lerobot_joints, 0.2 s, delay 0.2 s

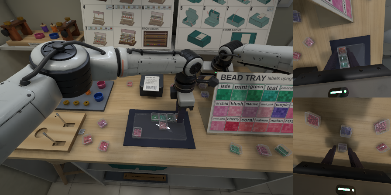R joints 95 33 -117 58 -86 53 34, 694 -315 29, 38 -4 -92, 10 99 0, 51. L joints 93 -13 -105 58 103 -74 -23, 468 -138 35, 0 -8 -100, -100 3 0, 38. Torso joints 273. Base. Camera 150 1 482, 69 1 -72, 1 -100 0
{"right_j1.pos": 95.3, "right_j2.pos": 32.7, "right_j3.pos": -116.8, "right_j4.pos": 58.2, "right_j5.pos": -86.0, "right_j6.pos": 52.8, "right_j7.pos": 33.7, "right_grip.pos": 40, "left_j1.pos": 93.2, "left_j2.pos": -12.9, "left_j3.pos": -104.7, "left_j4.pos": 58.3, "left_j5.pos": 102.9, "left_j6.pos": -74.2, "left_j7.pos": -22.7, "left_grip.pos": 29, "t1.pos": 272.7, "forward.pos": 0.0, "left.pos": 0.0, "turn_left.pos": 0.0}

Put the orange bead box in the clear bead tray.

{"right_j1.pos": 95.2, "right_j2.pos": 32.7, "right_j3.pos": -116.8, "right_j4.pos": 58.1, "right_j5.pos": -86.0, "right_j6.pos": 52.8, "right_j7.pos": 33.6, "right_grip.pos": 26, "left_j1.pos": 93.1, "left_j2.pos": -12.9, "left_j3.pos": -104.7, "left_j4.pos": 58.3, "left_j5.pos": 102.9, "left_j6.pos": -74.1, "left_j7.pos": -22.7, "left_grip.pos": 41, "t1.pos": 272.7, "forward.pos": 0.0, "left.pos": 0.0, "turn_left.pos": 0.0}
